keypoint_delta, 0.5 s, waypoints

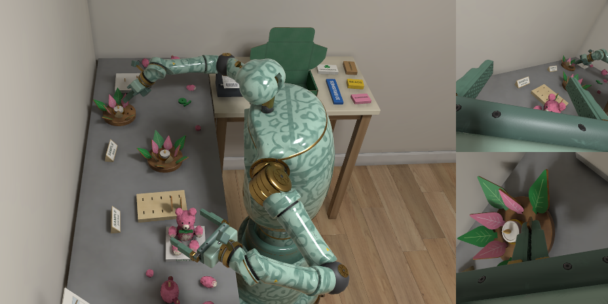R -340 1306 1658, -64 76 -4, 35 34 87, 2. L -31 1071 821, -79 8 61, 61 -5 79, 110. Base. Camera 1363, 5 69 72, 100 -7 0

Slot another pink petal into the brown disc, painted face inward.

R461502548538503423517500417 L500500500 B500500500
